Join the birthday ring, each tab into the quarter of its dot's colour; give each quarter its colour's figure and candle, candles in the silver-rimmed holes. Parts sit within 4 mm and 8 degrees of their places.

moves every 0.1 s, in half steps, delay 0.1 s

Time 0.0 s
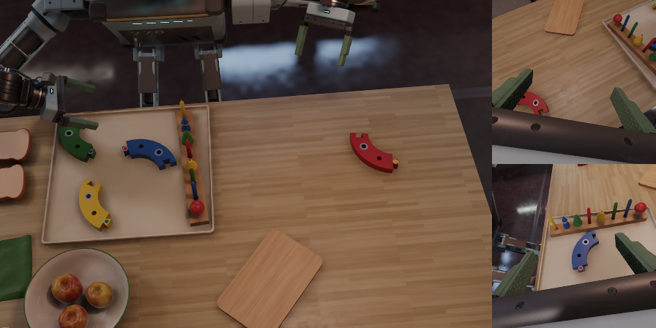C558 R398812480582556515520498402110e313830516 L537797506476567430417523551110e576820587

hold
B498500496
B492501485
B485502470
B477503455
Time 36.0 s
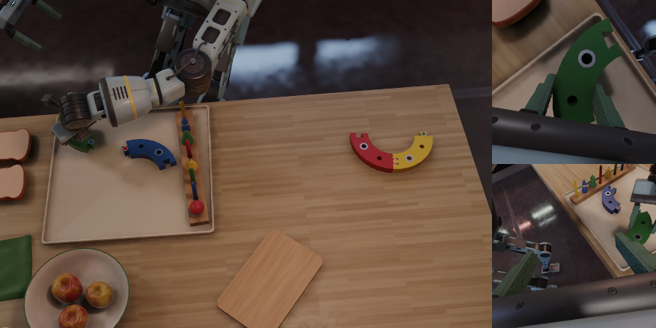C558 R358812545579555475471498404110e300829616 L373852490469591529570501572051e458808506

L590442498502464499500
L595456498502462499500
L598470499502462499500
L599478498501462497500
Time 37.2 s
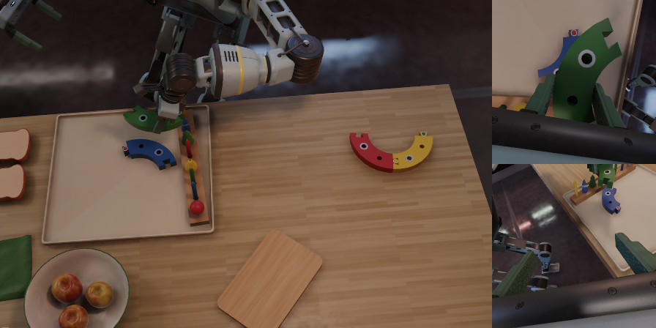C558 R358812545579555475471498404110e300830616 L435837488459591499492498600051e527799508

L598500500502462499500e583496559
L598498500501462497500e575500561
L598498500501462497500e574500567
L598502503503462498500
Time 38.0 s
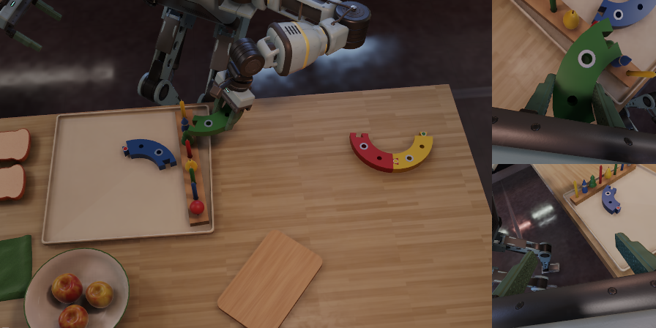C558 R358812545579555475471498404110e300830616 L478837489467592479439496579051e559799537

L599498509502462499500
L599500509502462499500e533504580
L597500510502462499500e528510579
L597500510502460499500
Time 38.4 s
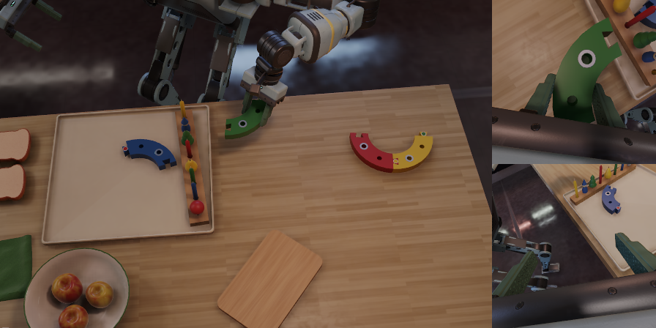C558 R358812545579555475471498404110e300830616 L499837491475593472419495558051e568799555

L598500512503462501500
L597500515503462501500
L597500515502462499500
L597498515502460499500e505504563
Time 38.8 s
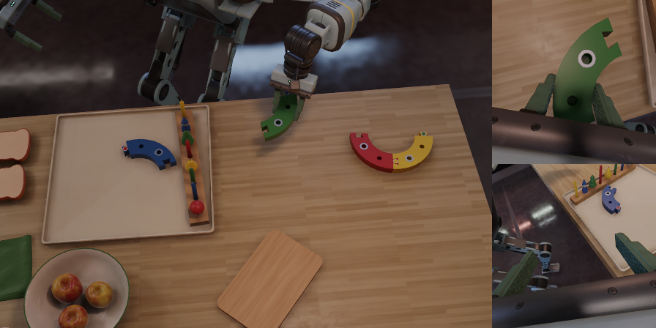C558 R358812545579555475471498404110e300830616 L521837494483593467406494532051e572800572

L597498517500460500500e502510561
L597500517500462500500
L596502520503462501500
L596500520503462501500
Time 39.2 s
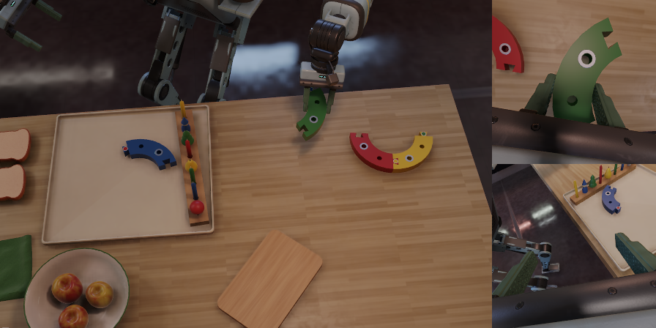C558 R358812545579555475471498404110e300829616 L542837498493593465400493504051e573801585

L594500521500462500500e495500544
L595500523500462500500e495504540
L597502522501460502500e495502532
L597504522501460502500e496500525
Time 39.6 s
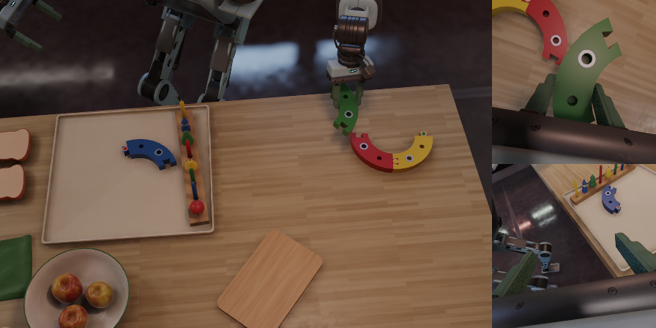C558 R358811545579555475471498404110e300830616 L562837502502594465403492475051e572801595

L595508523502462499500e496500521
L595512523502462499500
L595516523501462502500
L595520523501462502500
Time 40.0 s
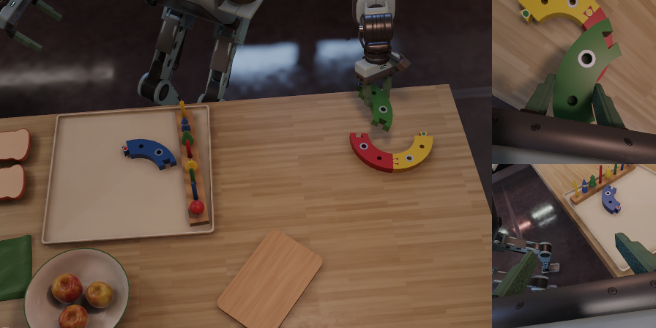C558 R358812545579555475471498404110e300830616 L583839507510594468415492448051e571800600

L596530525500460500500e499506503
L590540523500462500500e500514500
L574556518500470500500e501516497
L552566512500478500500e502514495
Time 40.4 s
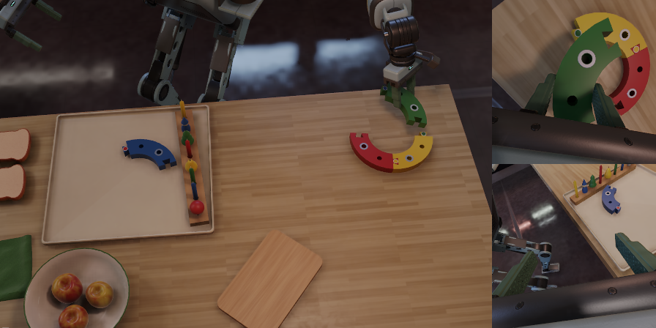C558 R358811545579555475471498404110e300830616 L603847512517594472433491426051e571801601

L526558506e501514497
L508540502e498514501
Re497502499 L500520500
hold
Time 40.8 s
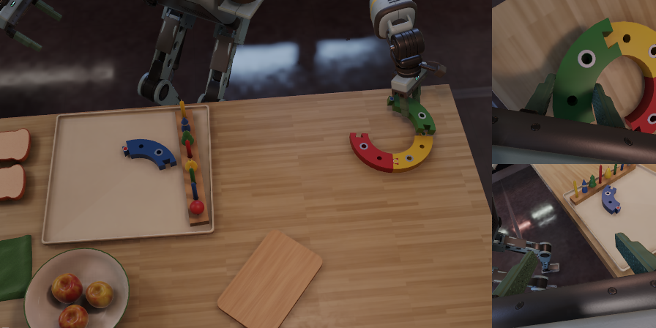C558 R358812545579556475471498404110e300830616 L608859514520595474438491422051e571804600

hold
hold
hold
L500504500499498498500
L503508501
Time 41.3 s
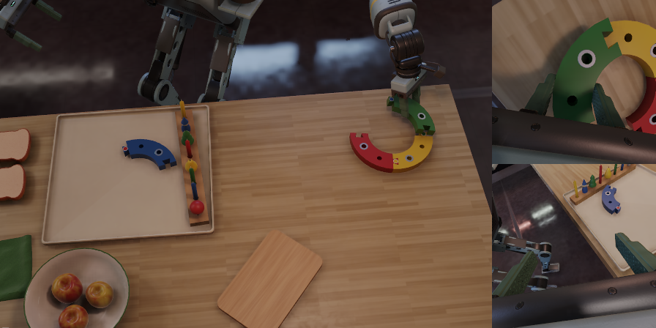C558 R358812545579555475471498404110e300830616 L608858514519594474438491422051e571804600

L503510501
L501508502
L498504501
L496502500
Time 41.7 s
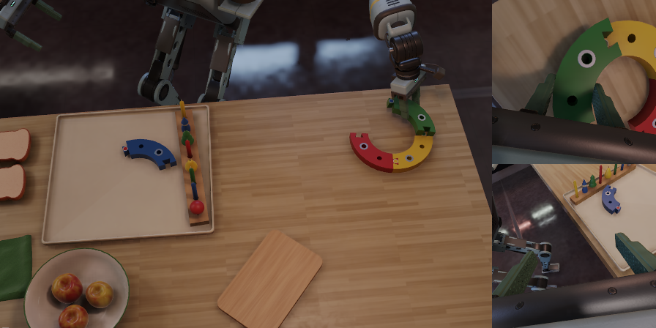C558 R358812545579556475471498404110e300830616 L609860514520594473439491421051e571804600

L496504500499500498500
L498508501499500494500e498508505
L500508500499500489500
L500508500499500489500
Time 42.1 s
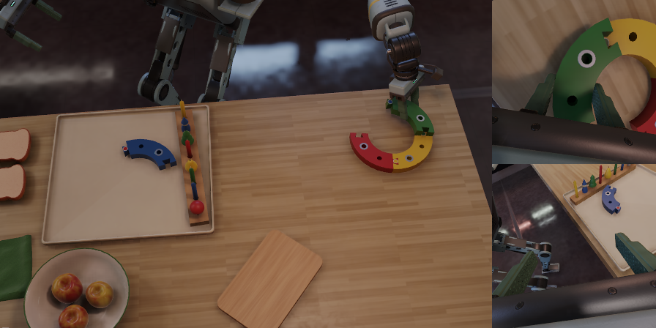C558 R358812545579555475471498404110e300830616 L608862514522594473439492421051e571805601

L498508501500500491500
L499508498498500492500
L499508498498500492500
L498510501500500491500
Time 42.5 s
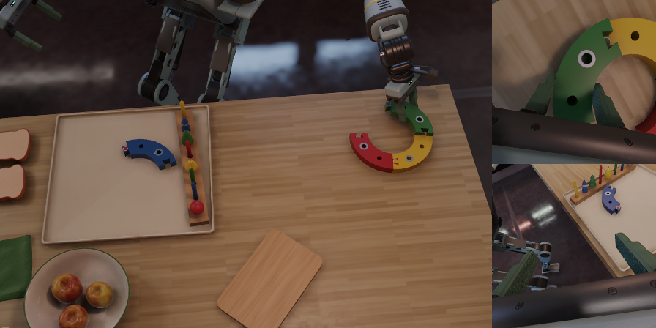C558 R358812545579555475471498404110e300830616 L608863514529592472438496421051e571805602

L498510501
L500510500
L502510499
L500510500
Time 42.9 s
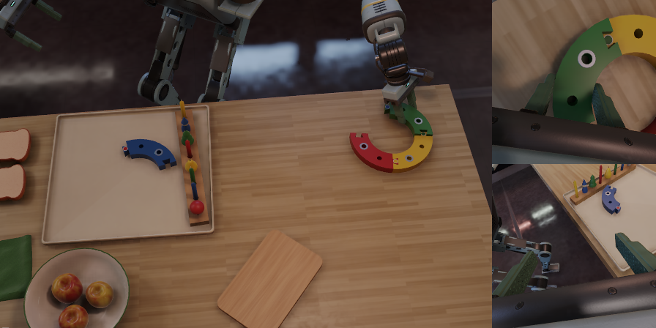C558 R358812545579555475471498404110e300830616 L608866514533590472438498421051e571805602

L499508498499500498500
hold
L498500501
hold
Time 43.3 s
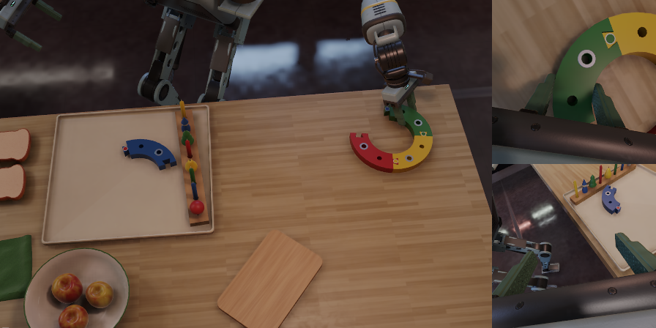C558 R358812545579555475471498404110e300830616 L608867513533590472438498421051e571806602

hold
L500500500500500500514
hold
hold
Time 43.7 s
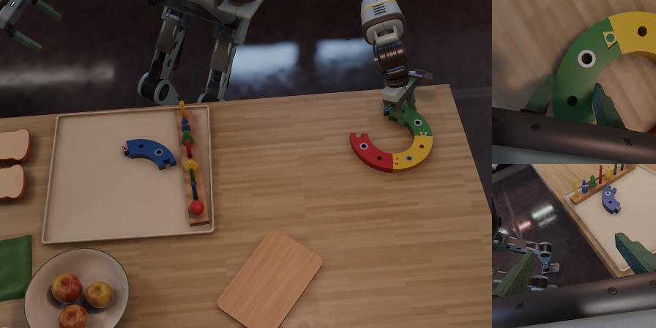C558 R358812545579555475471498404110e300830616 L608867514533590472438498421057e571805602

hold
L500492500
L500478500
L492458498500502500500e499494503
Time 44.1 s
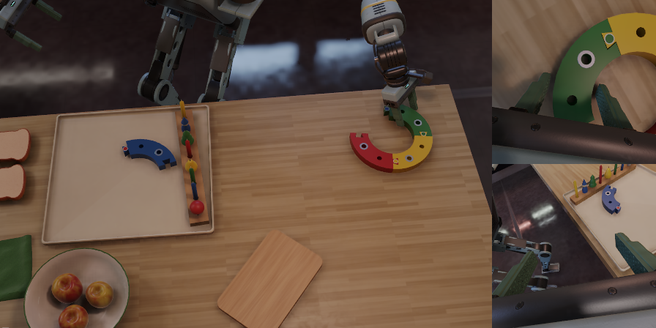C558 R358812545579556475471498404110e300830616 L608866514533590472438498421065e571805602

L477434495501510502500e499486510
L456426490501520502500e498480513
L434436484503530501500e499480510
L419454481503536501500e498490505
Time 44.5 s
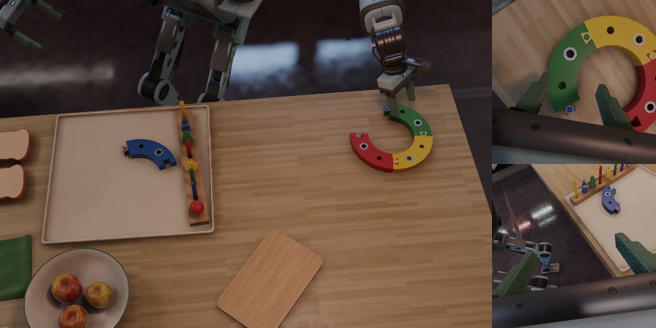C558 R358812545579555475471498404110e300829616 L601853512530590469430498428065e570802604

L415464479501540502500e499492503
L416476480504540503500e501496497
L414480481504538503500e502498492
L413486480501538502500e503498485
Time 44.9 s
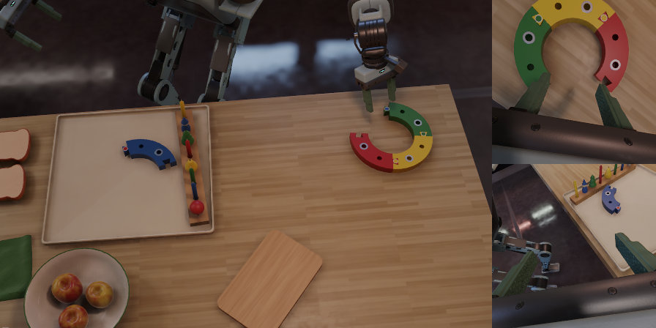C558 R358812545579556475471498404110e300830616 L582845508519591464413499451065e570800604

L414488481501540502500e504500482
L414492481503540501500e505502481
L414494481503538501500
L414496481504538503500
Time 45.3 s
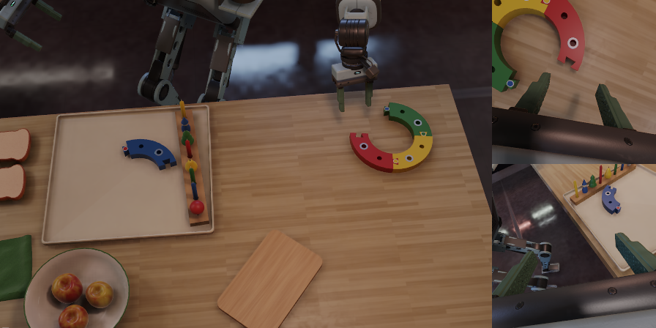C558 R358812545579555475471498404110e300829616 L564843504508592461402499479065e571800601

L415496483503538501500
L413494484503540501500e506500462
L412494485503540501500e506504458
L413496484503538501500e505502451
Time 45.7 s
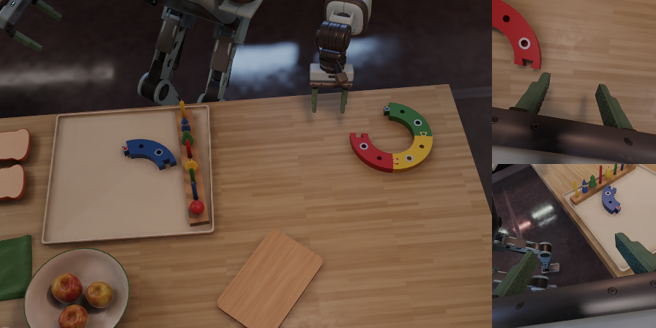C558 R358812545579556475471498404110e300829616 L545842500497593463400499508065e572799593

L414496486503538501500e503504443
L414494486503538501500
L414494486502540499500
L415498487502540499503
